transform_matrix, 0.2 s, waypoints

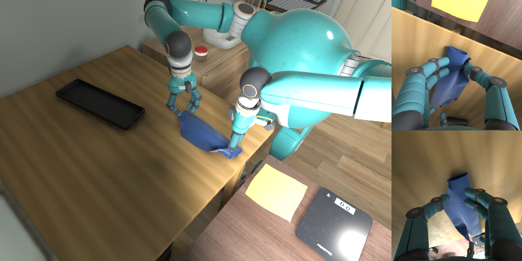R 466 -100 56, -7 7 -99, -99 15 8, 29, tips 0 -23 145, 12 22 147, -12 22 147. L 434 101 56, -4 -8 -100, 90 44 -8, 29, tips 0 23 146, 12 -22 147, -12 -23 147. Base. Camera 864 375 622, -47 -49 -73, -76 64 6
right matrix: -0.156 -0.985 -0.072 0.466 -0.986 0.151 0.070 -0.100 -0.058 0.082 -0.995 0.056; gripper: 0.029; thumb: 0.000 -0.023 0.145; index: 0.012 0.022 0.147; middle: -0.012 0.022 0.147
left matrix: -0.443 0.895 -0.044 0.434 0.895 0.439 -0.083 0.101 -0.055 -0.076 -0.996 0.056; gripper: 0.029; thumb: 0.000 0.023 0.146; index: 0.012 -0.022 0.147; middle: -0.012 -0.023 0.147
base: 0.000 0.000 0.000

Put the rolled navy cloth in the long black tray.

right matrix: 0.139 -0.990 0.020 0.445 -0.990 -0.139 0.011 -0.109 -0.009 -0.021 -1.000 0.051; index: 0.012 0.023 0.147
left matrix: -0.162 0.986 0.024 0.408 0.987 0.163 -0.003 0.104 -0.007 0.024 -1.000 0.051; index: 0.012 -0.022 0.146
base: 0.000 0.000 -0.001
